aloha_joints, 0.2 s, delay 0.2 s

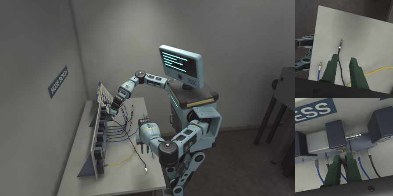R joints 112 35 -117 90 -107 54 -114, 603 -208 197, 49 0 -87, -2 -100 -2, 13. L joints 102 43 -99 125 -94 92 -10, 349 191 192, 1 16 -99, 100 -3 0, 25. Torso joints 507. Base. Camera 480 1046 1085, -15 -86 -49, -99 16 1
[1.781, 0.747, -1.719, 2.181, -1.649, 1.610, -0.166, 0.22, 1.954, 0.603, -2.038, 1.575, -1.875, 0.949, -1.983, 0.12, 0.507, 0.000, 0.000, 0.000]

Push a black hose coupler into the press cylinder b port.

[1.779, 0.743, -1.721, 2.168, -1.649, 1.608, -0.175, 0.22, 1.942, 0.586, -2.037, 1.527, -1.909, 0.927, -1.975, 0.00, 0.508, 0.000, 0.000, 0.000]
